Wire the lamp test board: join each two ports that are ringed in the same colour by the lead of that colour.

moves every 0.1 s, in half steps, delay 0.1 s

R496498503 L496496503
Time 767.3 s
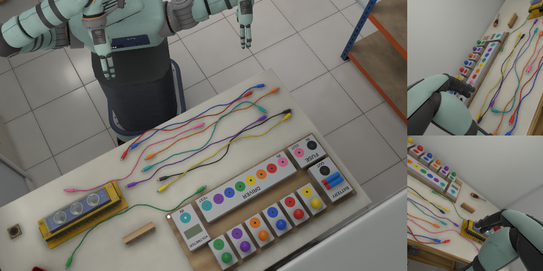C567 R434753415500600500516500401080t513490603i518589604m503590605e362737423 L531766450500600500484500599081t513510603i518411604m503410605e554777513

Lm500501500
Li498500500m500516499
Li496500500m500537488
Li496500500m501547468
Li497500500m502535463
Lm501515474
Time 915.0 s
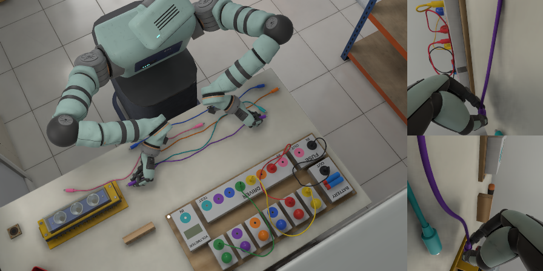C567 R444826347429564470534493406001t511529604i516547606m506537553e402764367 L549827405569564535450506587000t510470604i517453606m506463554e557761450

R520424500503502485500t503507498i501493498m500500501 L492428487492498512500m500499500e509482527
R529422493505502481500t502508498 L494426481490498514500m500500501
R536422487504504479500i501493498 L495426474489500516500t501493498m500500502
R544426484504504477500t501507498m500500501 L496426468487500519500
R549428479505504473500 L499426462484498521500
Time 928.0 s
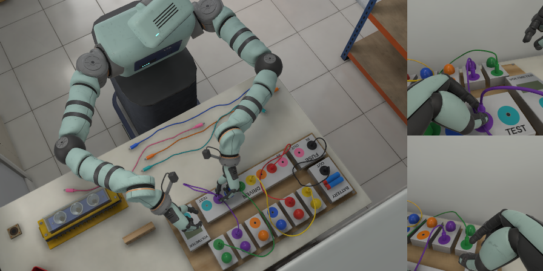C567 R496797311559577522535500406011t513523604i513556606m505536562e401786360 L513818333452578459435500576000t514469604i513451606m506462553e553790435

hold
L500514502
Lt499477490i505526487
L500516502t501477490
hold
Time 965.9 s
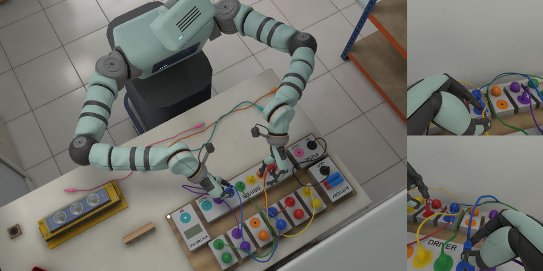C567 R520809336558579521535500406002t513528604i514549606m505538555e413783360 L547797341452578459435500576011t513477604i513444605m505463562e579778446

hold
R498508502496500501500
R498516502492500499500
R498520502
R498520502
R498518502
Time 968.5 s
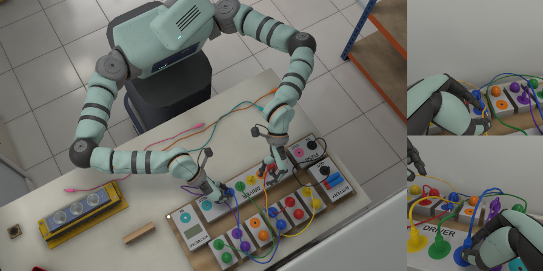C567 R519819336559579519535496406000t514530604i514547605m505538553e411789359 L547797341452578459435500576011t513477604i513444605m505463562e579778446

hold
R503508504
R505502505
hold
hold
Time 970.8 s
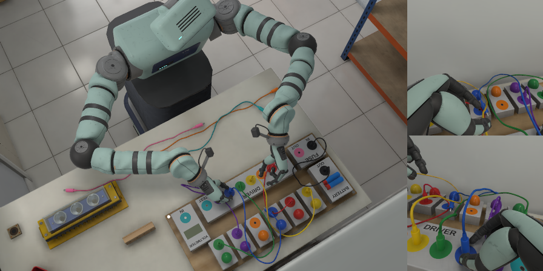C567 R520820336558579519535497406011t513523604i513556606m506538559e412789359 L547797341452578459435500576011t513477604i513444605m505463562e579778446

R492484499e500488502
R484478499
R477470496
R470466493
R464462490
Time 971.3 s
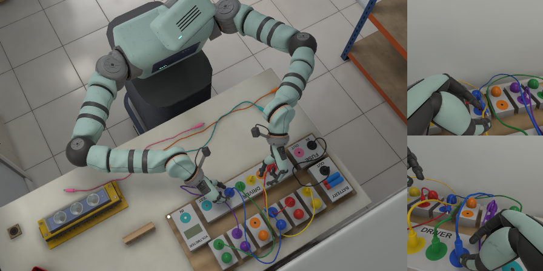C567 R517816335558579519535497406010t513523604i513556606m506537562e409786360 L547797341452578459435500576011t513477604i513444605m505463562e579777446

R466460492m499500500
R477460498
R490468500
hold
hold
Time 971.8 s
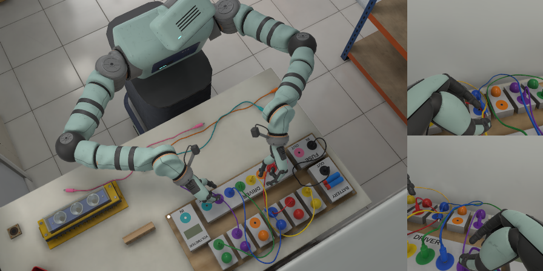C567 R510807333558579519535497406010t513523604i513556606m505536562e403782362 L547797341452578459435500576011t513477604i513444605m505463562e579777446

hold
hold
Rt500499500i500502500
Rt500492501i499510501
Rt500480502i499522501
Rt500472500i500528499
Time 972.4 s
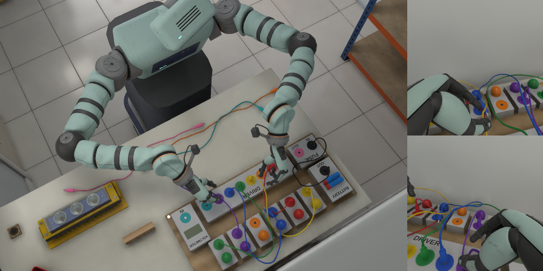C567 R510806333558579519535497406014t513521605i513559606m505537562e403782362 L547797341452578459435500576011t513477604i513444605m505463562e579777446

Rt500475497i500522497
Ri501512497
Rm501500500
hold
hold
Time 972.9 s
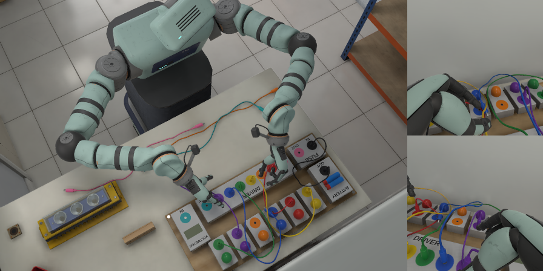C567 R510806333558579519535497406058t513491604i513587604m505537562e403782362 L547797341452578459435500576011t513477604i513444605m505463562e579777446

R501498504499502506500t500508500i500495501 L507486507
R503498506496506513500t500512496i499489494 L517476513
R508500509495512519500t500515490i500489491 L528478521
R512502510494516525500t500513488i500492488 L533486522
R512502510493516530500t501511491i501492490 L521492516
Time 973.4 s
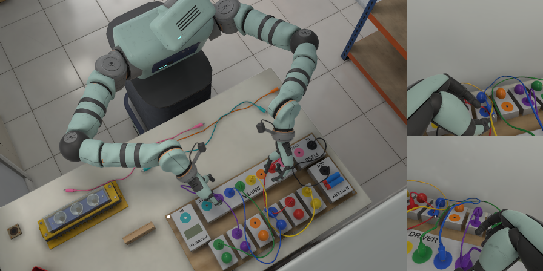C567 R511807334550586513529498404037t513505597i513573599m506537562e407779361 L552794343452578459435500576011t513477604i513444605m505463562e580777449

R512502510494516532500t501511495i501490494 L507496507
R510504508492518532500t501509498i501490497
R512506508492518532500t500505499i501491499 L498498502
R514506510493518530500t500505500i500495500
R514506510493518530500t500506500i500495500
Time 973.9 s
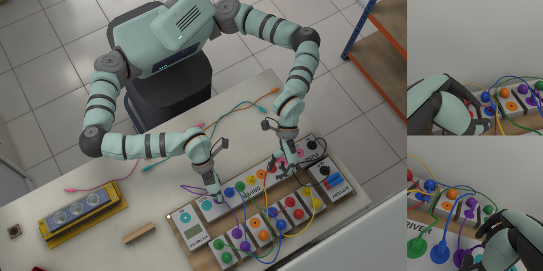C567 R513810335523597502513498401017t514518590i514559591m506537562e423772362 L553794345452578459435500576011t513477604i513444605m505463562e582777450

R516510509494516532500t500498500i500499500
R518512509493516528500t500499499i501495499m500500498
R520514507495510517500t500501500i500498500m499500500
R519516505498504509500t501503500
R517516503t500501500m500500501
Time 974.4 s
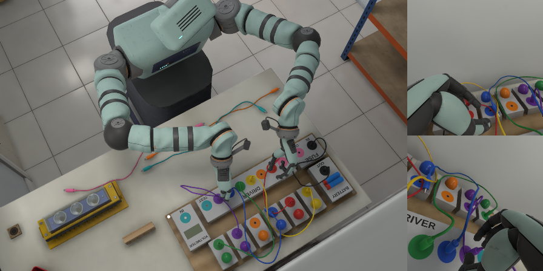C567 R518814337500600495501495400012t514521590i515555591m505537562e441768366 L554794345452578459435500576011t513477604i513444605m505463562e582777450

R516512501t500502499i500497499m500500499
R513506502t500501500i500501500m501500500
R509502502t500501500i500499500
R502498502i500501501m500500501
hold
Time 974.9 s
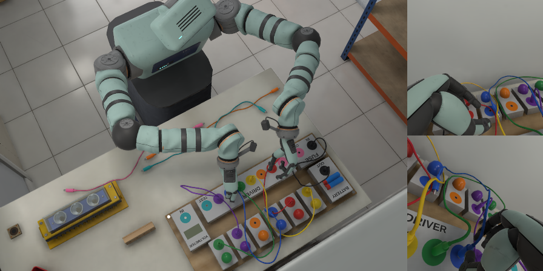C567 R522817337499600495501495400010t514523590i515554591m506536562e446770367 L554794345452578459435500576011t513477604i513444605m505463562e582777451

Ri500501500
hold
hold
hold
L496496501
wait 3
Rt500501500
Rt500503499i500497499m500500499
R497498505t500502500i500498500m500501500
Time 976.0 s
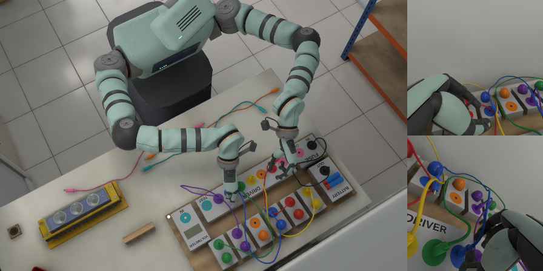C567 R522817337500600495501495400009t514524590i515555591m505536562e446770367 L553794344452578459435500576011t513477604i513444605m505463562e582777450

Rt500501500i500499500m500501500
Rt501503499i501497499m500500499
R498496500t500499500i500500501m500499500
Rt500501500i500498500
Rt500500501i500500501m500500501
Ri500498499
Rt501503499i501496498m500500498
Rt500504500i500495500m500501500
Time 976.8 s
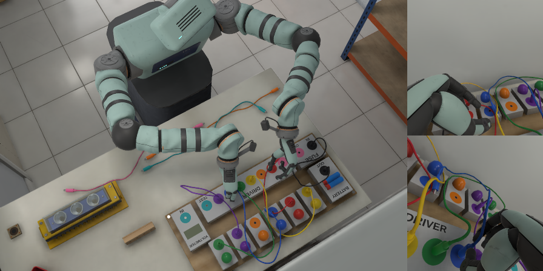C567 R522817337500600495501495400005t514526590i515552592m505536562e446770367 L553794344452578459435500576011t513477604i513444605m505463562e582777450

Rm500500501
Rt500503501i500497501
Rt500503500i501495500
Rt500501500
Rt500500499i500499499
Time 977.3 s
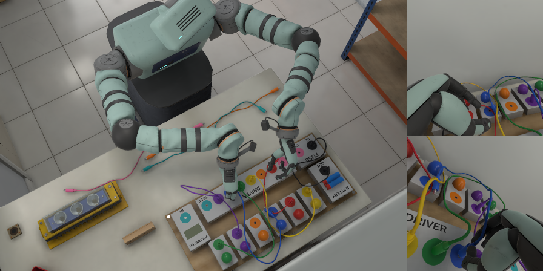C567 R522817337500600495501495400000t515530591i516547592m505536563e446770367 L553794344452578459435500576011t513477604i513444605m505463562e582777450

Rt500504498i500496498m500500498
Rt501506497i501495497m500500497
hold
Rm500500497
Rm500500497
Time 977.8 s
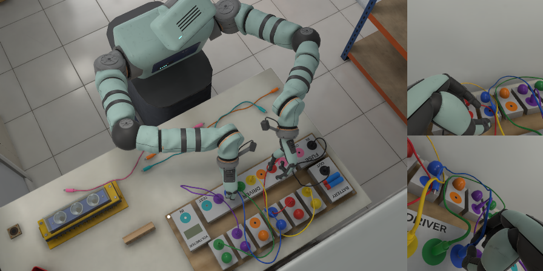C567 R522817337500600495501495400000t515530590i516545592m505536560e446770367 L553794344452578459435500576011t513477604i513444605m505463562e582777450

hold
Rm500500497
Rt500506497
R494502501t501507497i501494497m500500497
R490508502
R490516500m500501498
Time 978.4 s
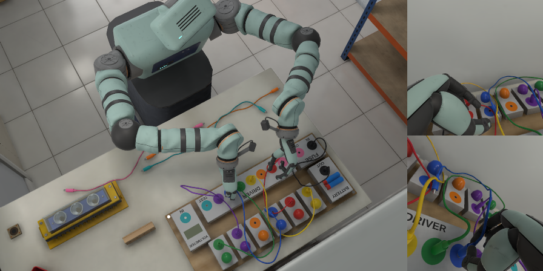C567 R521817337500600495501495400000t515530590i517546592m506537555e446770366 L553793345452578459435500576011t513477604i513444605m505463562e582777450

R494524499
R496528499
R498532498
R498526498
hold
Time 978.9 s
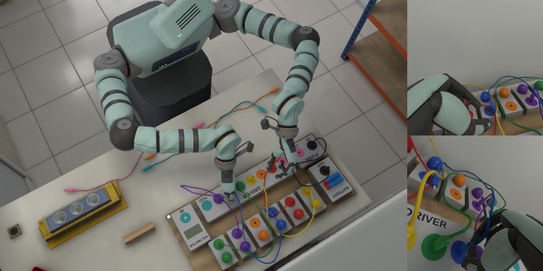C567 R520819337501600494501494400000t515530589i517546590m505537553e445771366 L553793345452578459435500576011t513477604i513444605m505463562e582777450

hold
R500514498
R498504498
R498498498
R498494498t500506498i500495498
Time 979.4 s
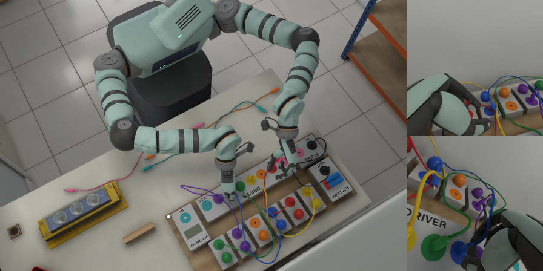C567 R520819336500600495501495400000t515529590i517545591m505537553e445771366 L553794345452578459435500576011t513477604i513444605m505463562e581777450

R498494500t500502499i500499499
R498494502t500500499i500501499
R496492503t500499499i500503499 L496496503
Rt500498499i500503500
R490490502t500497500i500503500
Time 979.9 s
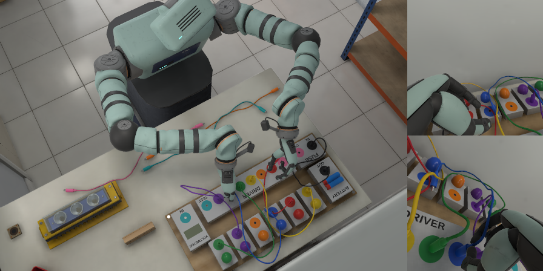C567 R520818336500600495501495400001t515528590i517546590m505537553e444771366 L553794344452578459435500576011t513477604i513444605m505463562e582777450

R484486501t500494501i500508500m500499502
R478480502t500496501i499507501m500500505
R472472503i498506501m500499506
R470462501m500500505
R470458501m500500504
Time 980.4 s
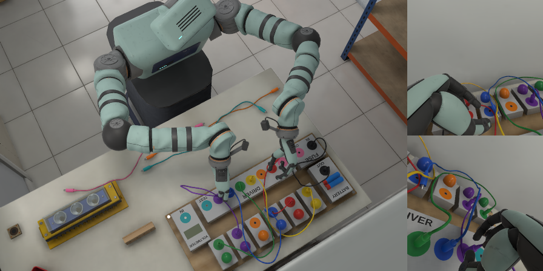C567 R515813336500600495501495400010t514523590i515555591m505536559e440768366 L553794344452578459435500576011t513477604i513444605m505463562e582777450

R476460500m500500503
R482466501
R490480502
hold
hold
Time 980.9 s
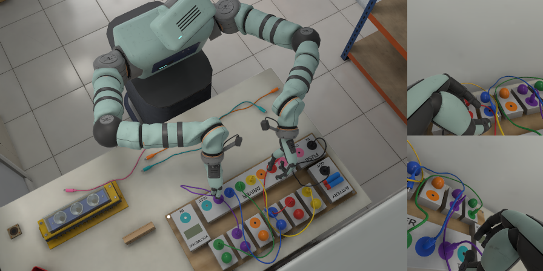C567 R510805336500600495501495400010t514523590i515556592m505536562e434764366 L553794344452578459435500576011t513477604i513444605m505463562e582777450

R498498502
hold
Rt500497504i499504505
Rt500489511i497514512
Rt500476513i498525512
Rt500471508i499524506
Rt499479502i501518500
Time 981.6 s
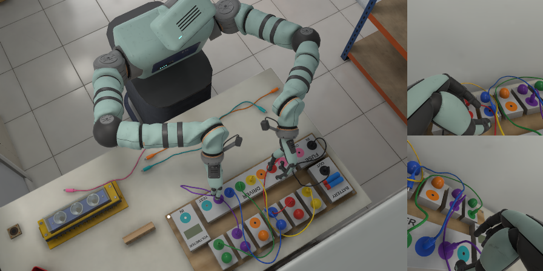C567 R510805336500600495501495400037t515506603i512577605m505536562e434764366 L553794344452578459435500576011t513477604i513444605m505463562e582777450

hold
Rt498495499
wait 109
Rt501502501i500498501 Lt500502500i500498500
R496492501t501512502i500489502 L496496501497504496500
R491486498t500517501i499484501 L491496498496510491500
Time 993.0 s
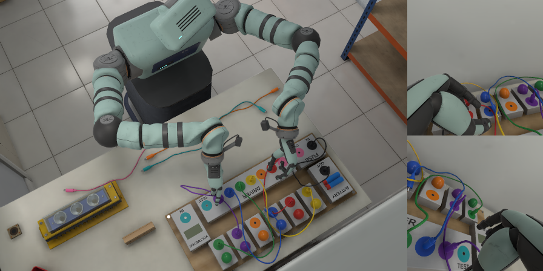C567 R510805336500600495501495400060t512490603i513589604m505536562e435764366 L553794344452578459435500576011t513477604i513444605m505463562e582777450

R489478494500498498500i500487500 L487498494493516485500
R484474491501498494500t500510500i500490500 L482498491489522482500
R481472487502496491500t500511500i500488500 L480496489488526480500
R481470485502494489500t500514500i500488500 L478496490488526480500
R483474483504494487500i500488500 L478498490486524480500
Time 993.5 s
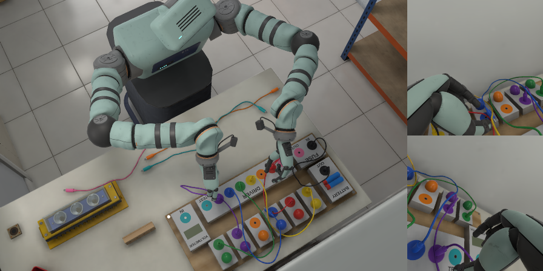C567 R507800334504600496503496400030t513510605i513568605m505536562e430763366 L550794342457581461450515585014t513479604i513443605m505463562e581779448

R485478482504494487500t500509500i500495500 L482498489486524478500
R487482484504492487500t500502500i500495500 L482498489488526478500
R487484484504492487500t500503500 L480498489488526480500
R489484486503494485500t500502499i500495499 L480498489488526480500
R489486486503494485500t500502500i500499500 L480498489488526480500
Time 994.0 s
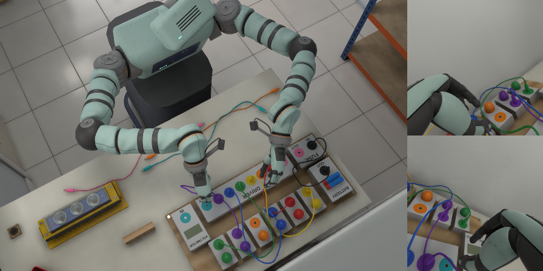C567 R504795329515599500508498400013t513521605i513557605m506536562e421765364 L546794339464584461474531591014t513479604i513443605m505463562e580783445

R489488486504492487500t500502499i500497499 L480500489486524478500
R490488488502492487500t501506499i501494499m500500498 L480502489486524478500
R490490488501494486500t500500501i500501500m500500501 L482500489488526480500
R492490487503492485500t500498501m500500501 L480502489488526480500
R491492485504492487500 L480502489488526478500
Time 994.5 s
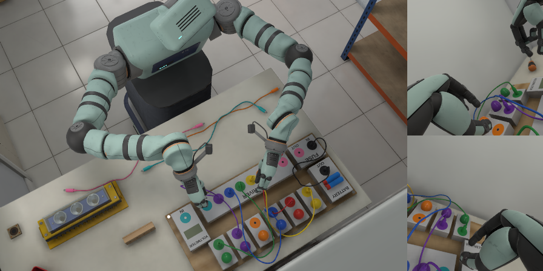C567 R502792325527596504515500401005t513526604i513551604m506536561e414769364 L540795335471586459504544590014t513479604i513443605m505463562e577787441

R492492487504494487500 L479502488488526478500
R494492487503494485500 L479504488486526480500
R494492487503492485500 L482506489486524480500
R494492489504492487500 L481508487488524478500
R494492489504492487500 L479508486488526478500
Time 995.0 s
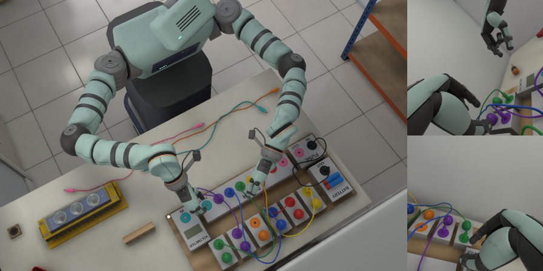C567 R500791320541591510523501403010t513523605i513555605m506536563e409773363 L535797330479586454538551577014t513479604i513443605m505463562e572792436

R494492487503492485500 L479510486488526478500
R492494487503494485500 L479512484488524478500
R494494489504494487500 L481516483488522480500
R496494489504492487500 L483520483489520484500
R496496489503492485500 L487522486492516487500
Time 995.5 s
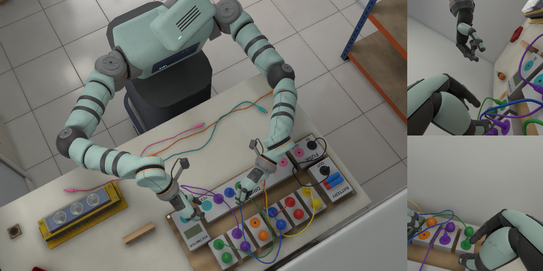C567 R499789316551584517530501404010t513523605i513555605m506536563e405776363 L529801324485585449565547560014t513479604i513443605m505463562e562796428

R494494491501494486500 L490522490494510491500
R495494493502496489500 L495514495
R497494496501498494500 L498506498
hold
L501498504
